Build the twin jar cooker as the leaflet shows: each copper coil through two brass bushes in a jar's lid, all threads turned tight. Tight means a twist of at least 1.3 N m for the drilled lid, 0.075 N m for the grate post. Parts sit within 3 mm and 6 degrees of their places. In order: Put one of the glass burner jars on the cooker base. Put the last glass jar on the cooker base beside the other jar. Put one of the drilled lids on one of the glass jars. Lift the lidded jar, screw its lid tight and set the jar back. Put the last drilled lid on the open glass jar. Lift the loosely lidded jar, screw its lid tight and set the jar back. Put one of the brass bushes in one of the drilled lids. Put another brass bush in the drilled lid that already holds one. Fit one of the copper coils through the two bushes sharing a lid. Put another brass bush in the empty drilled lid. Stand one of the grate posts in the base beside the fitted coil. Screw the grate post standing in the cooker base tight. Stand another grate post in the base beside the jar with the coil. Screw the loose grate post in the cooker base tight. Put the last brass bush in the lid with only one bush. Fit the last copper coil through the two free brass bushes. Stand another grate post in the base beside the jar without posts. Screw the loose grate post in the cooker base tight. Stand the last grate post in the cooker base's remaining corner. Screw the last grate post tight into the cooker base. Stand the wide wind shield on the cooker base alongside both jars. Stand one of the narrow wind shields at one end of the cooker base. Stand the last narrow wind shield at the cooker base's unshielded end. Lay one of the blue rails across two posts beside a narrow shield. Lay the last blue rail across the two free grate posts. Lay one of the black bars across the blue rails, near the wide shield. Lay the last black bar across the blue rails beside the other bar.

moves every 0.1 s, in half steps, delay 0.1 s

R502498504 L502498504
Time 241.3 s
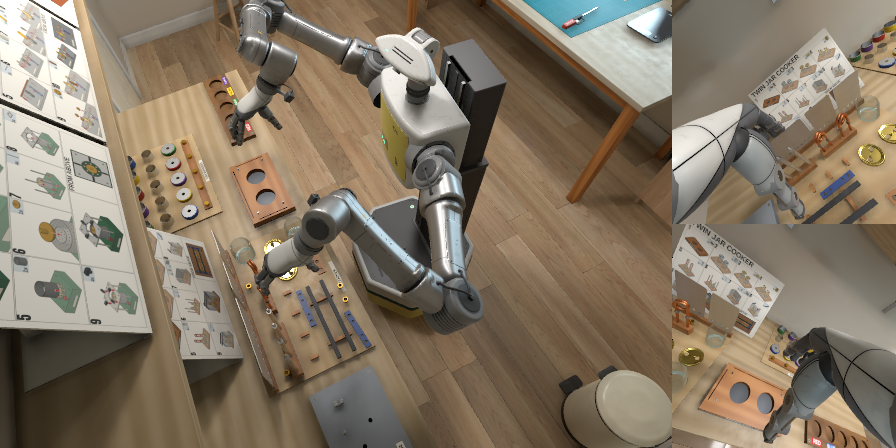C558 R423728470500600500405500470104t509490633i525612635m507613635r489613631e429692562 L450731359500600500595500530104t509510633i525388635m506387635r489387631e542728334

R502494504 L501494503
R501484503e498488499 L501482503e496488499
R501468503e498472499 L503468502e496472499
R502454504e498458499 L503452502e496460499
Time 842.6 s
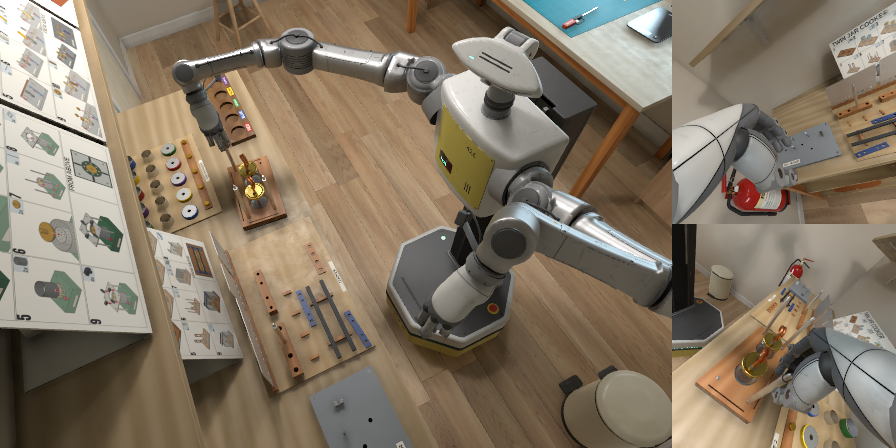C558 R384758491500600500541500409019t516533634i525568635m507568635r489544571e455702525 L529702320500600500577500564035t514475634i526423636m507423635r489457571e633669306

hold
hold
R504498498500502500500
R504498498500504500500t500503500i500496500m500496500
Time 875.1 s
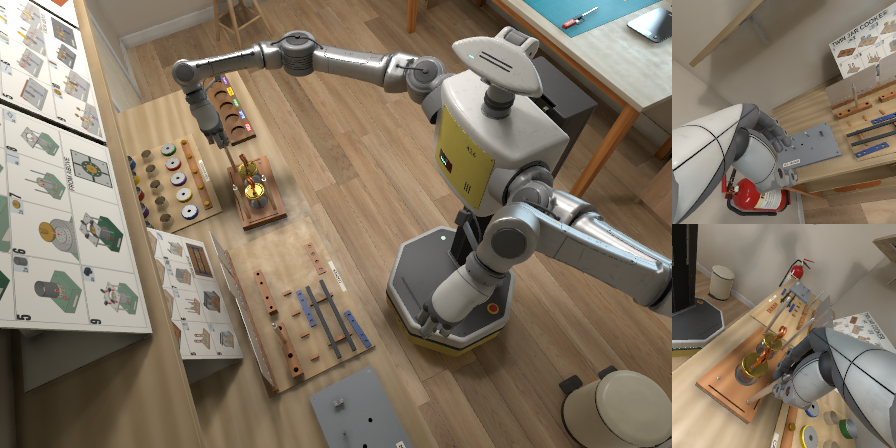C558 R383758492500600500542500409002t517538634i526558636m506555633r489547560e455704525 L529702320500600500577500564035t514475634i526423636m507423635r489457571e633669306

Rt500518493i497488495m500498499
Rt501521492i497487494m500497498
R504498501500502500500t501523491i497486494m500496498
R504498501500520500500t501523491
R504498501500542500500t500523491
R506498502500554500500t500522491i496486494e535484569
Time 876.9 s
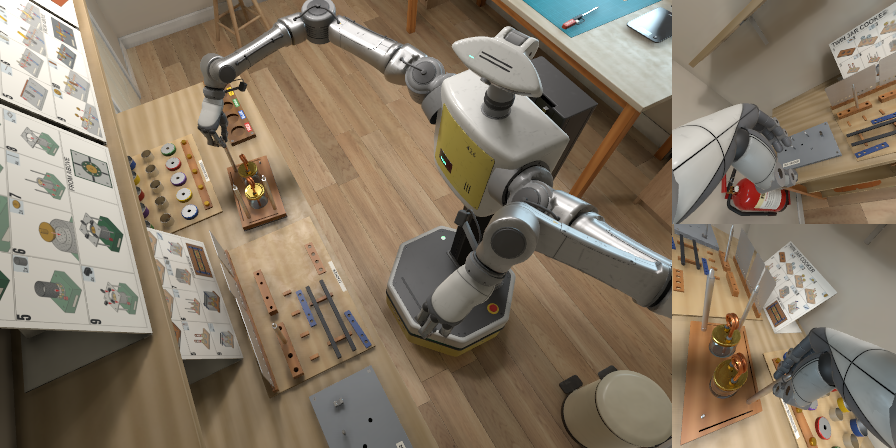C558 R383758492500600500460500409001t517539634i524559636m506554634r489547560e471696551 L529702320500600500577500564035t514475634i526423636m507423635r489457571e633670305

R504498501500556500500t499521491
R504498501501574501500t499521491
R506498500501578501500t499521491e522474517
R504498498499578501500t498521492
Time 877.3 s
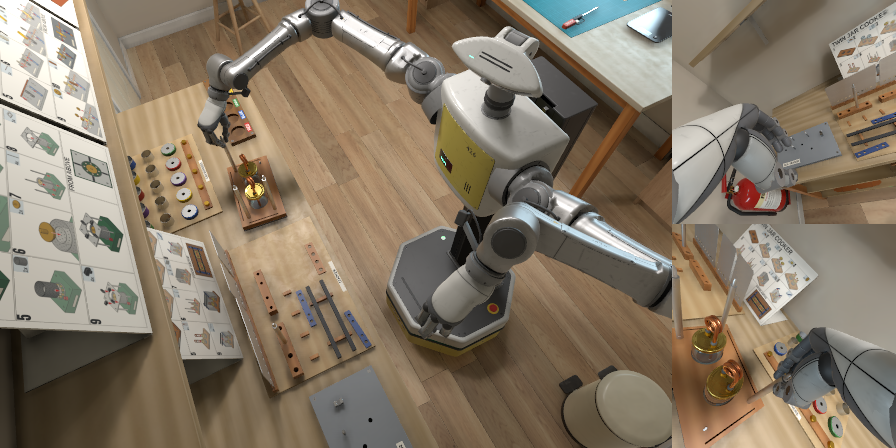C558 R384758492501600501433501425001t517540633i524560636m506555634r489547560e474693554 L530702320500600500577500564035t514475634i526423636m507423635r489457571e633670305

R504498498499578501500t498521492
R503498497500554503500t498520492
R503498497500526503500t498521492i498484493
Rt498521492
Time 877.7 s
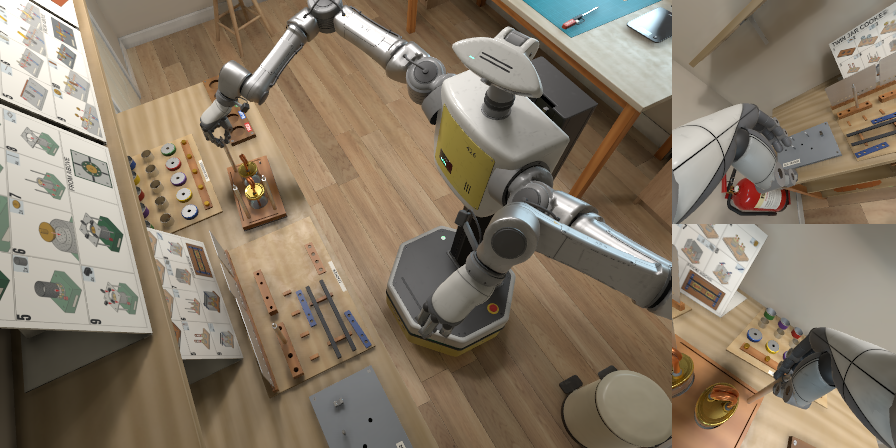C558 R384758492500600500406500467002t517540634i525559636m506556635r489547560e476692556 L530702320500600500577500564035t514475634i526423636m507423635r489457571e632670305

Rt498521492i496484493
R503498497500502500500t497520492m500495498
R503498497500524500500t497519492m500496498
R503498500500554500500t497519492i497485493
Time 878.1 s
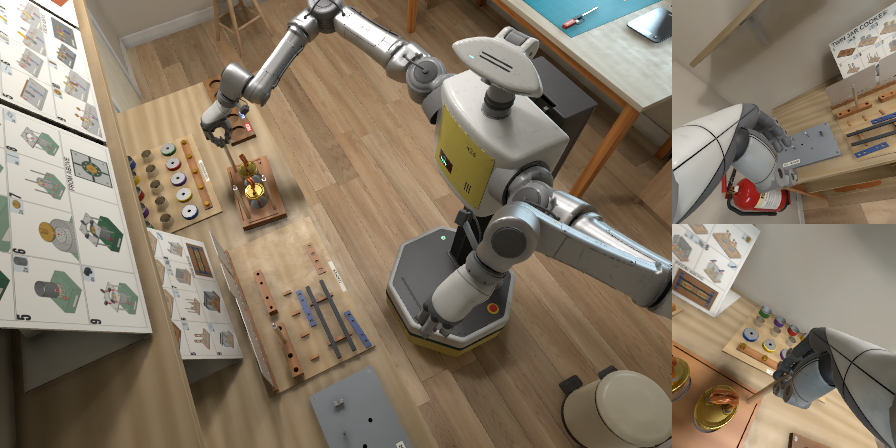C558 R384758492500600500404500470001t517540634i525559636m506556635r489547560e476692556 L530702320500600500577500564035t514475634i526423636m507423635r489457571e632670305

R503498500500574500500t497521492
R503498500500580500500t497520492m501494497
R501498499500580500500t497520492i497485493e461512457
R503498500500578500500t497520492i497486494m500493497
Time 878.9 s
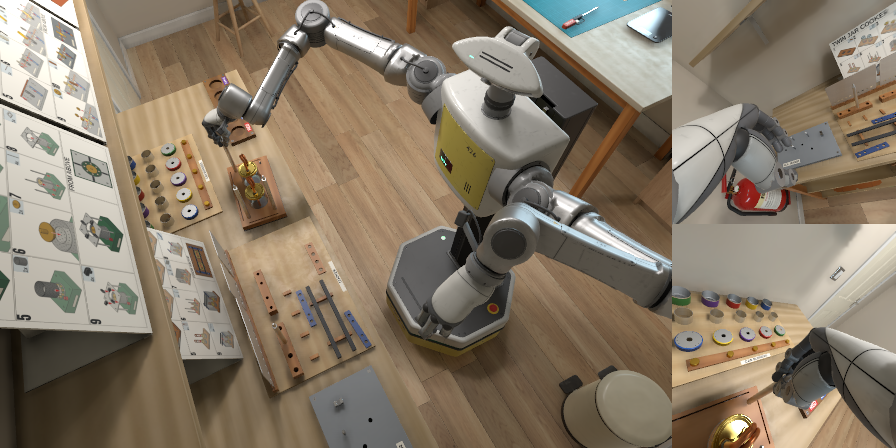C558 R384758492500600501413500549001t517540633i526554634m507560636r489547560e467695546 L529702320500600500577500564035t514475634i526423636m507423635r489457571e633669305

R503498503500502500500t496517494i497491496m499488495
R503498503499524499500t496519493i497489495m500487494
R503498503499552499500t496521492e473504461
R503498503500570500500t496520492
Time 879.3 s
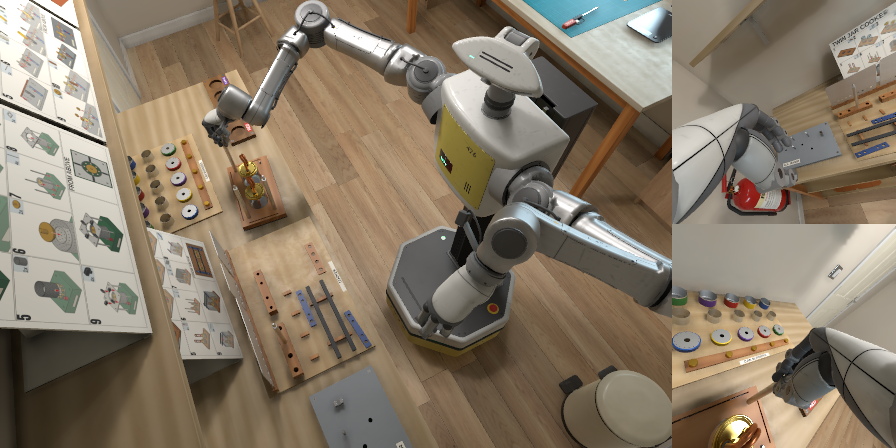C558 R384758492500600500416500554001t517540633i526554635m506560636r489547560e466696544 L530702320500600500577500564035t514475634i526423636m507423635r489457571e633669306

R503498500501572501500t496521492m499486493
R504498501500550500500t495515494i497494497m499490495
R506498502500524500500t495516494
Rt496517493m498484492
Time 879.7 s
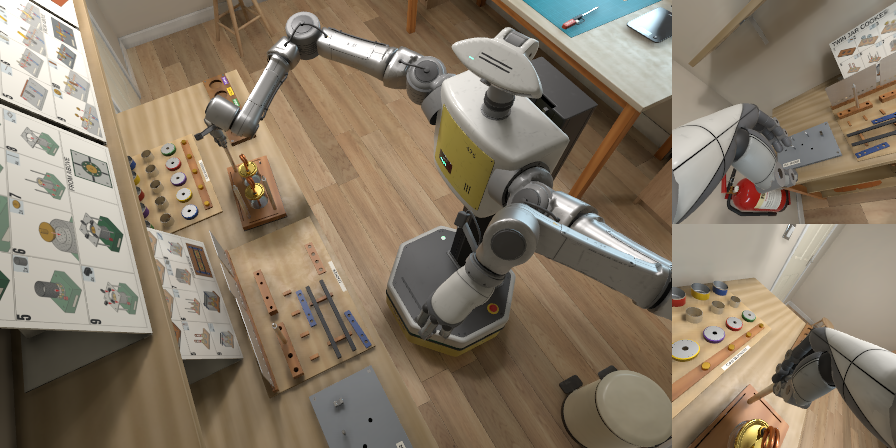C558 R383758491500600500449500586000t517540633i525552634m508562637r489547560e459698534 L529702320500600500577500564035t514475634i526423636m507423635r489457571e633669306

Rt496520493i498493497m498482492
Rt496517494i498494497m498485493
Rt498507498i499498499m499494498
Rt500499500i500501500m501500500
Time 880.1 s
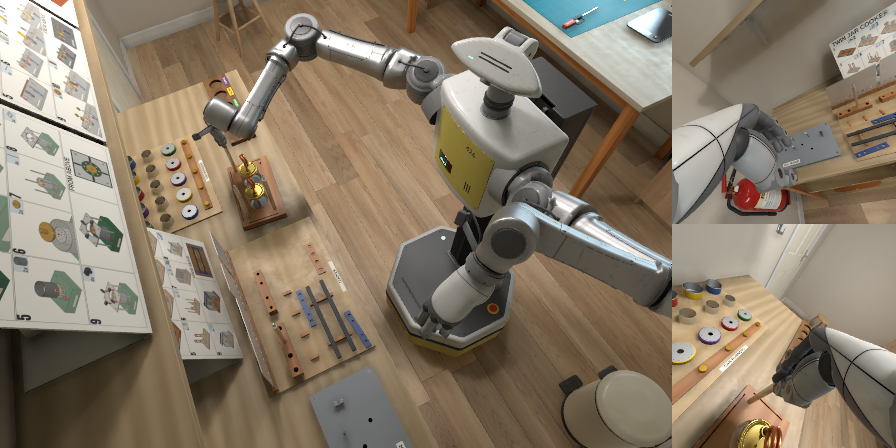C558 R383758491500600500450500586000t517541633i525552634m507562636r489547560e459698534 L529702320500600500577500564035t514475634i526423636m507423635r489457571e633669306

Rm501501500
Rt500499500
Rt500499500i499501500m500500499
Rt500497499i500502499m500501499
Rt499494500i501510501m500506499r500499502
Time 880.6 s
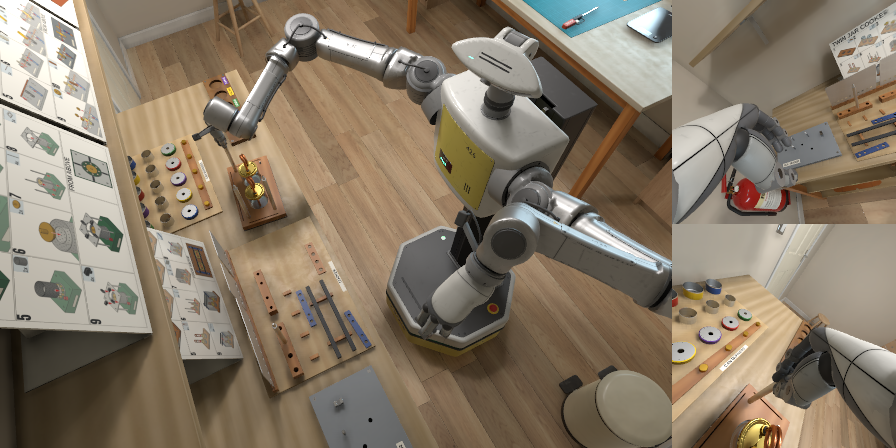C558 R384758491500600500450500586005t517539634i525554634m508565637r489547560e459698534 L529702320500600500577500564035t514475634i526423636m507423635r489457571e633669306

Rt498490501i500518501m499509499r500498506
Ri500519501m499507499r500497507
Ri499511500m500502500r500498507
Rt500499500i500501500m500499500r500499505
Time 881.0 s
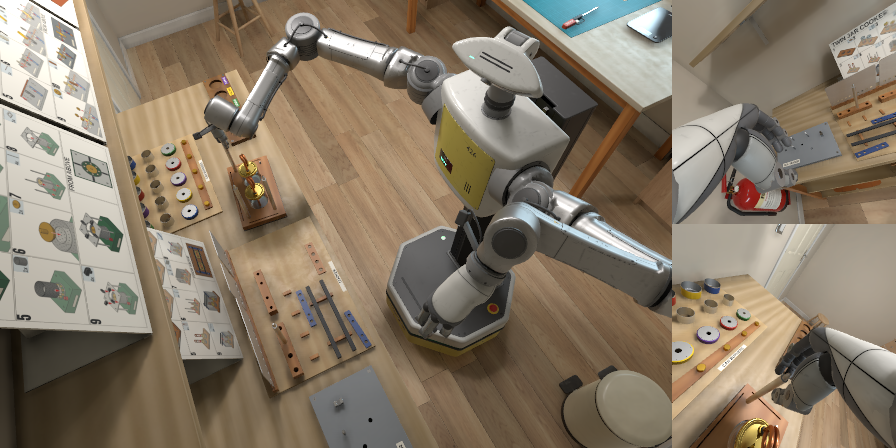C558 R384757492500600500450500587028t515530634i526573635m507574635r489544567e460698534 L530702320500600500577500564035t514475634i526423636m507423635r489457571e633669305

hold
hold
Rm500499500
hold
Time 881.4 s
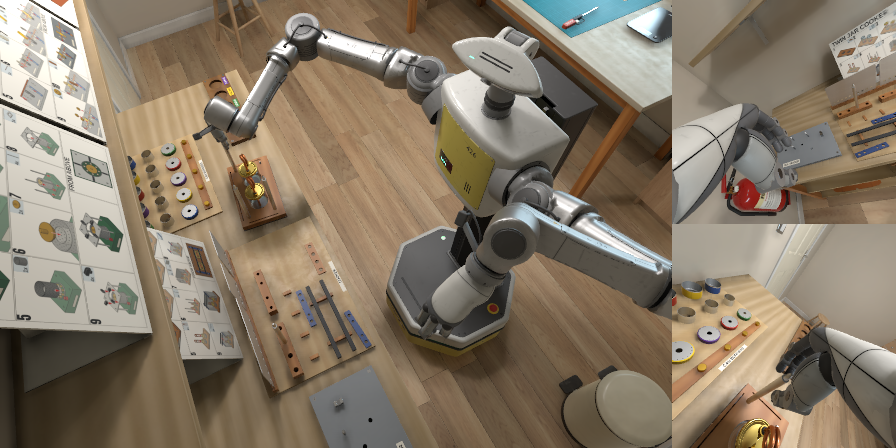C558 R384758492500600500450500586027t515529634i526572635m507572636r489543571e459698534 L529702320500600500577500564035t514475634i526423636m507423635r489457571e633670305

hold
R501492501
R500482500
R501468501r500500501
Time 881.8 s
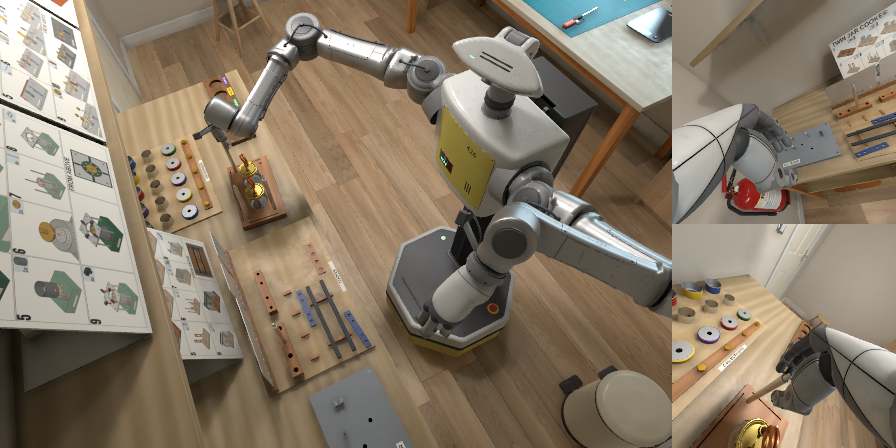C558 R384757492500600500450500586027t515529634i526572635m507572636r489543571e459697534 L530702320500600500577500564035t514475634i526423636m507423635r489457571e633670305

R501456501
R503454500e503478497
R503462500
R503478500
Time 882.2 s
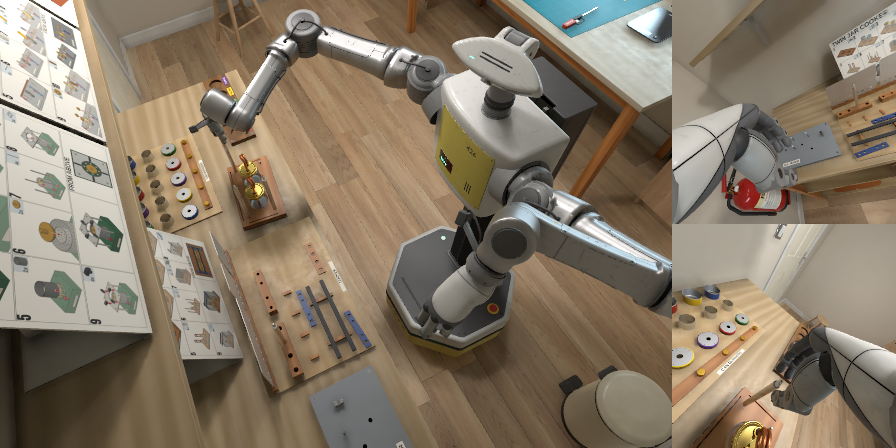C558 R384749492500600500450500586027t515529634i526572635m507572636r489543572e460693534 L530702320500600500577500564035t514475634i526423636m507423635r489457571e633670305

R501490501
hold
hold
hold
hold
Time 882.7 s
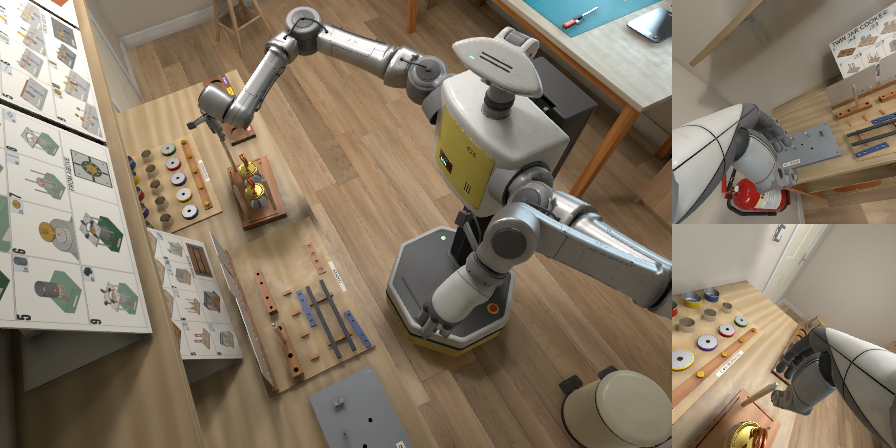C558 R384747492500600500450500586027t515529634i526572635m507572636r489543572e460693534 L530702320500600500577500564035t514475634i526423636m507423635r489457571e633670305

hold
R501498501
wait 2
R504490498500484500500
R508484494500470500500
R518484486500464500500
R528492474500462500500
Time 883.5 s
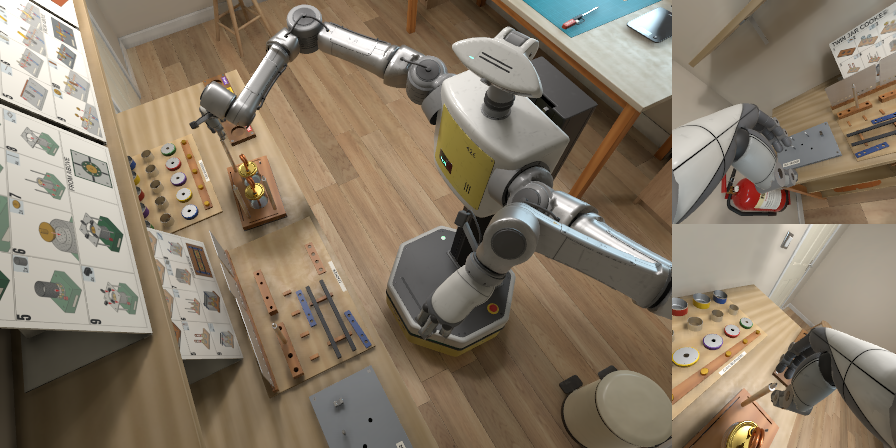C558 R384746491500600500441500581027t515529634i526572635m507572636r489543572e461692536 L529702320500600500577500564035t514475634i526423636m507423635r489457571e633670305

R532496470499462501500
R532496467499462499500
R531496468499462499500
R532496467499460499500
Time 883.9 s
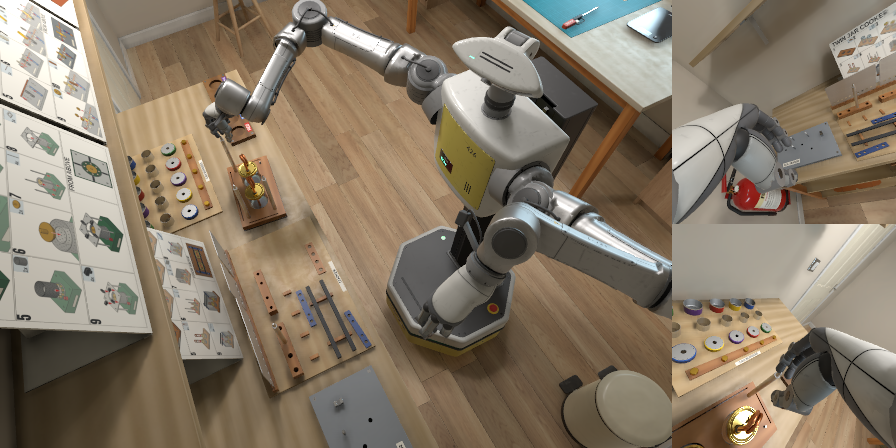C558 R390745485500600501422500562027t515529634i526572635m507572636r489543572e465691541 L530702320500600500577500564035t514475634i526423636m507423635r489457571e633670305

R533496468500462500500e514490518
R533496468499462501500
R532496467497462500500
R531496468499462499500
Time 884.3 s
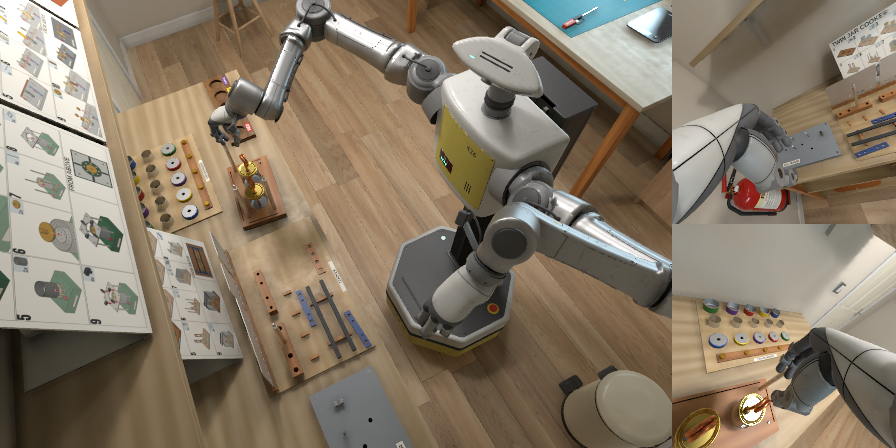C558 R396744478500600501408499538027t515529634i526572635m507572636r489543572e468689545 L530702320500600500577500564035t514475634i526423636m507423635r489457571e633670305

R531498468499462499500
R531498471499462499500
R531500471499462499500
R529500470500462500500
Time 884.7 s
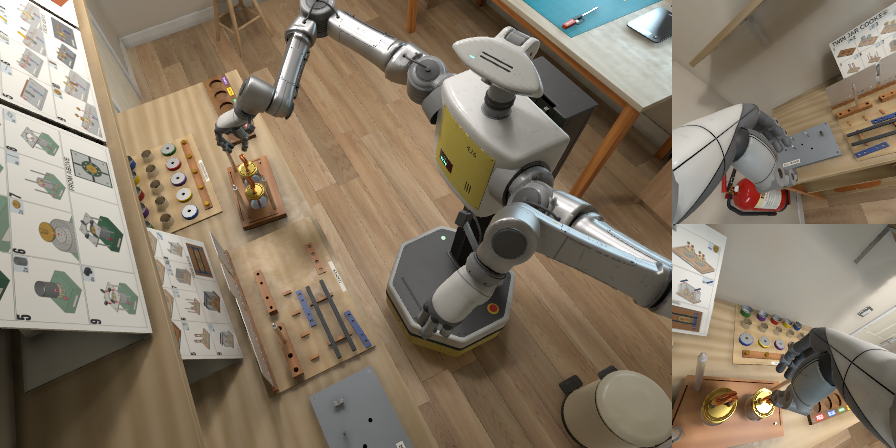C558 R403744471500600500400500508027t515529634i526572635m507572636r489543572e471689549 L530702320500600500577500564035t514475634i526423636m507423635r489457571e633670305

R529500470500460500500
R529500470497460500500
R529502473497462500500
R529504473499462499500
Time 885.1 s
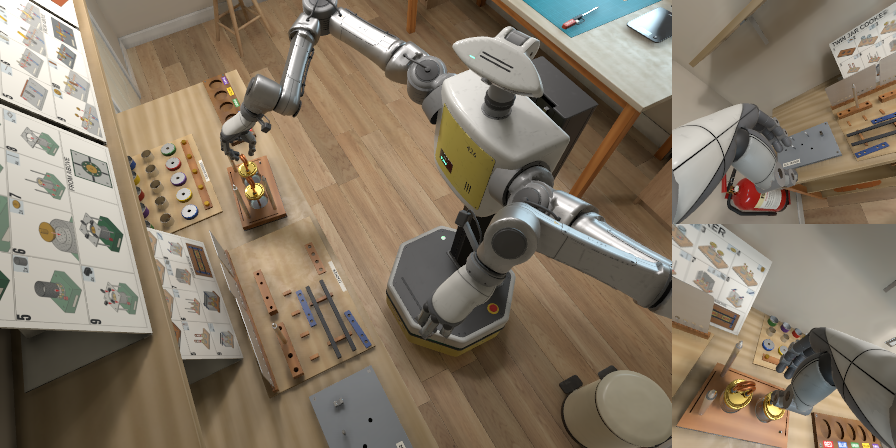C558 R408745464500600500402500480027t515529634i526572635m507572636r489543572e473689551 L530702320500600500577500564035t514475634i526423636m507423635r489457571e633670305

R528504471499462499500e503494500
R528502471499462499500
R528500471500462500500
R529502473500462500500
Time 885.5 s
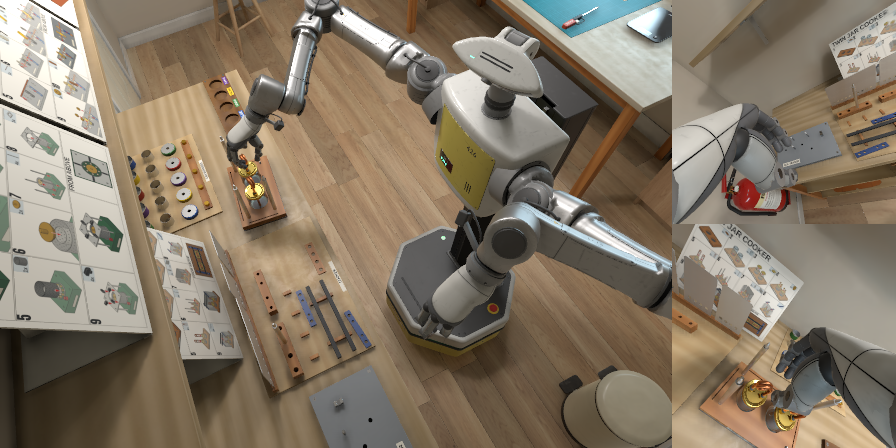C558 R414746458500600501411500455027t515529634i526572635m507572636r489543572e473688552 L530702320500600500577500564035t514475634i526423636m507423635r489457571e633670305

R528502471499462499500
R528502471499462499500
R527502473499464499500
R524502479499468501500
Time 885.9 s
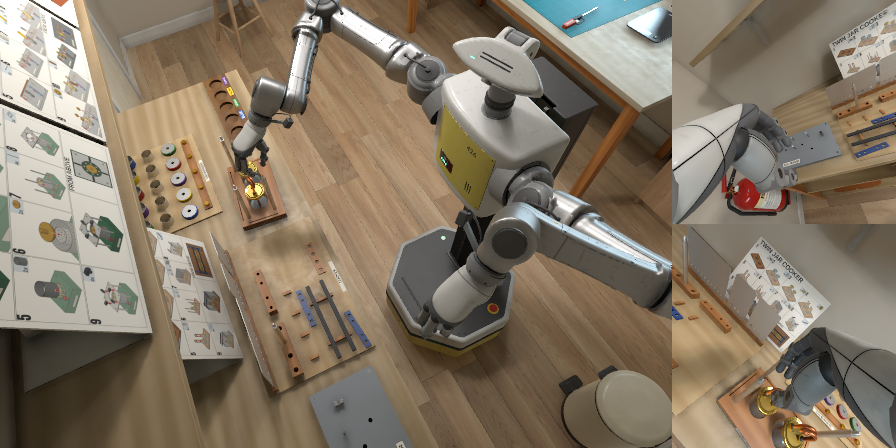C558 R419746453500600501424501435027t515529634i526572635m507572636r489543572e473688551 L530702320500600500577500564035t514475634i526423636m507423635r489457571e633670305

R515500486499480501500
hold
hold
hold
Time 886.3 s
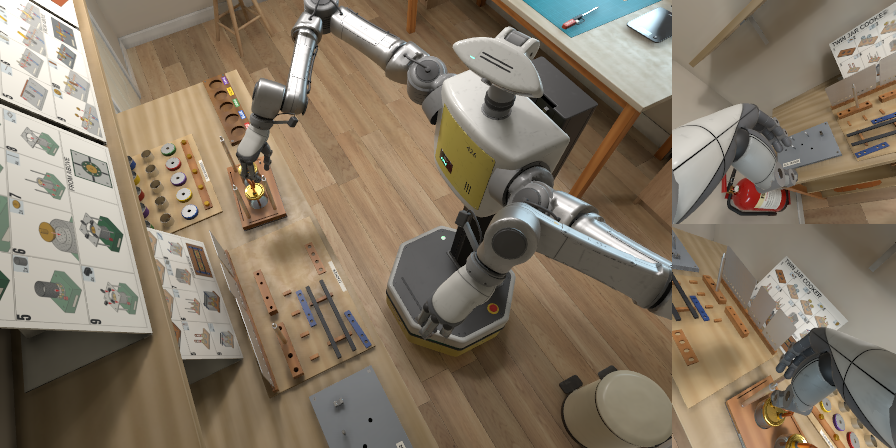C558 R422747449499600500435500424027t515529634i526572635m507572636r489543572e473688551 L530702320500600500577500564035t514475634i526423636m507423635r489457571e633670305

R501512501t500503500i500498500m500496499
R501526501t501504500i500497500
R503536500i500497500m500497500
R501536501t500501500i500501500
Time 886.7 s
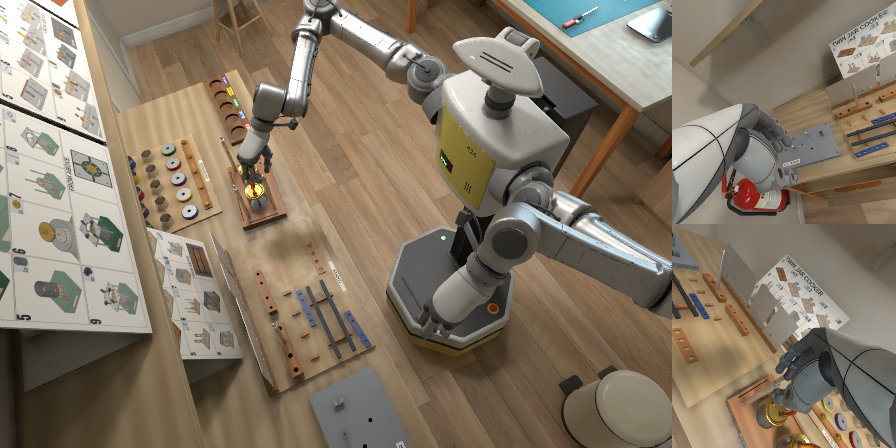C558 R422751449500600500435500424020t516533634i526570635m507568635r489543572e472690551 L530702320500600500577500564035t514475634i526423636m507423635r489457571e633670305

R501532501t501508498i499497500m500496499r500500498
R503528503t500501500i500498500m499500500r500500499
R503516500t500503499i500499500m500498499
R503506500t499497501i500500501m500502501r500500501
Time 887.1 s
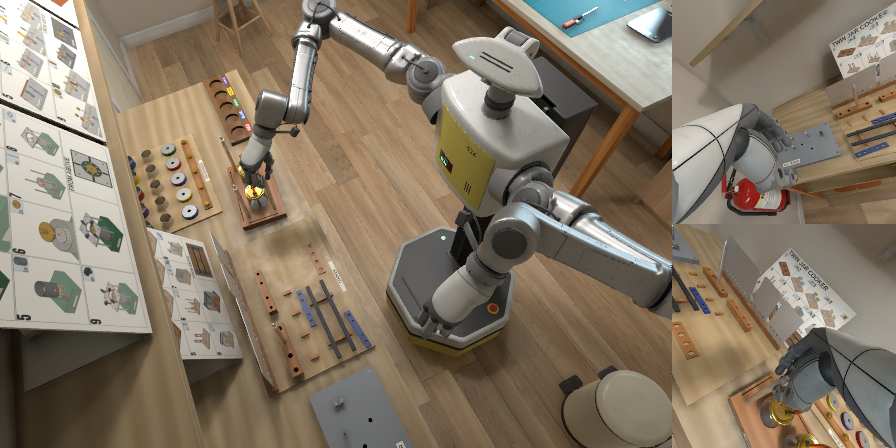C558 R422757450500600500435500424015t516536633i525568635m506566635r489543570e471693551 L530702320500600500577500564035t514475634i526423636m507423635r489457571e633670305

R501500501500500500500
Ri500499500
Rt500500501i500497499m500498500
Rt501504500i500494500m500495500
Rt501505500m500495500
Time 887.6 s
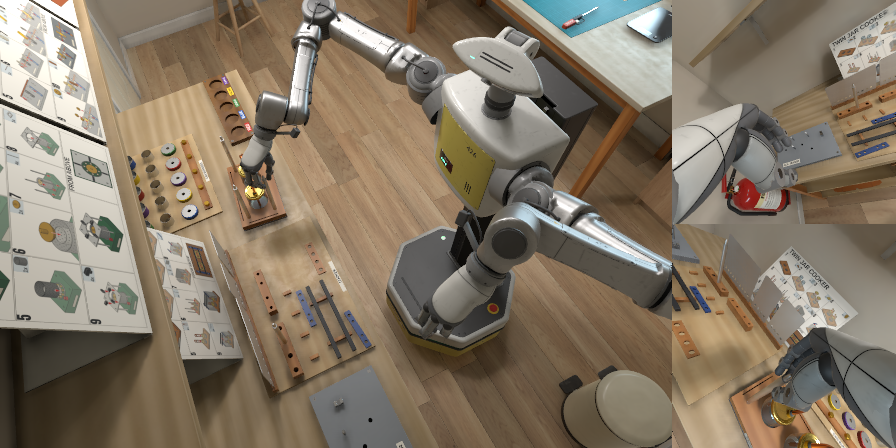C558 R422757450500600500435500424014t516535635i525565635m507565636r489543571e471693551 L530702320500600500577500564035t514475634i526423636m507423635r489457571e633670305

Rt501506500i500495500m500495500
Ri500494500m500494500
Rt500499500i500497500m500494500
Rt501506498i499497498m500498498
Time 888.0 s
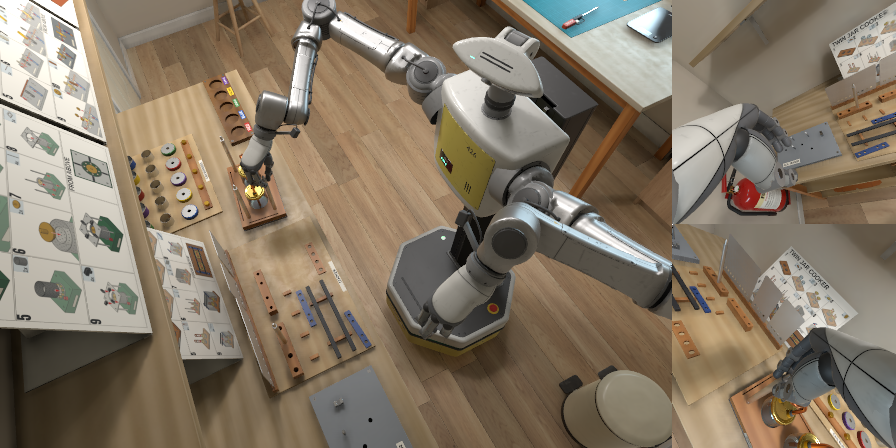C558 R422757450500600500435500424006t516538635i526560636m507560636r489543571e471693551 L530702320500600500577500564035t514475634i526423636m507423635r489457571e633670305

Rt502516495i498494497m500495496r500500498
Rt502520493i498492497m499494496r500500497
Rt502519493m499493497r500500497
Rt502518493i498490496r500500497
